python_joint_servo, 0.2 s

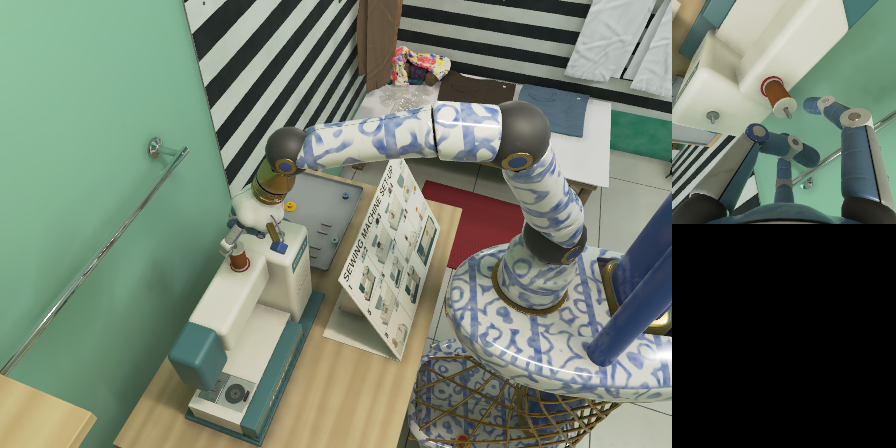R joints -31 25 -28 83 14 49 -4, 649 98 356, 43 3 -90, 90 7 44, 48, tips 0 29 103, 29 17 147, -29 17 147. Torso joints 583. Base. Camera 391 650 1102, 9 -63 -77, -99 -13 -1
arm.servo_j([-0.532, 0.445, -0.490, 1.447, 0.240, 0.852, -0.063])
arm.gripper.move(0.048)
arm.move_thumb(0.000, 0.029, 0.103)
arm.move_index(0.029, 0.017, 0.147)
arm.move_middle(-0.029, 0.017, 0.147)
torso.move(0.583)
base.move(0.000, 0.000, 0.000)

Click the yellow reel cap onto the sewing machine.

arm.servo_j([-0.513, 0.397, -0.505, 1.439, 0.223, 0.896, -0.072])
arm.move_thumb(0.000, 0.028, 0.102)
